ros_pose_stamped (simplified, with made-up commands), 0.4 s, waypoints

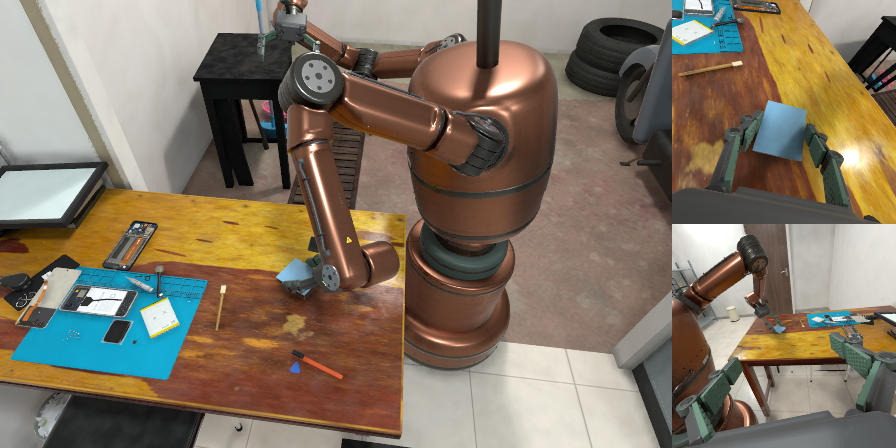R 605 -125 291, -12 96 -27, 98 15 13, 138. L 474 436 38, 63 -35 -70, -49 -87 0, 73. Camera 316 1023 842, 9 -68 -72, -99 -13 0
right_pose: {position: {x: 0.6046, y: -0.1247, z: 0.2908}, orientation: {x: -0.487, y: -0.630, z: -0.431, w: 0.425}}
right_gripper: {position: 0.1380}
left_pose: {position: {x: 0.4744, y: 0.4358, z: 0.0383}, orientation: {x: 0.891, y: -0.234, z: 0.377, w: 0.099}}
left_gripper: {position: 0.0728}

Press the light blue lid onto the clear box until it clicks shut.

right_pose: {position: {x: 0.6044, y: -0.1247, z: 0.2912}, orientation: {x: -0.487, y: -0.630, z: -0.431, w: 0.424}}
left_pose: {position: {x: 0.4745, y: 0.4354, z: 0.0413}, orientation: {x: 0.892, y: -0.230, z: 0.376, w: 0.098}}
left_gripper: {position: 0.0618}
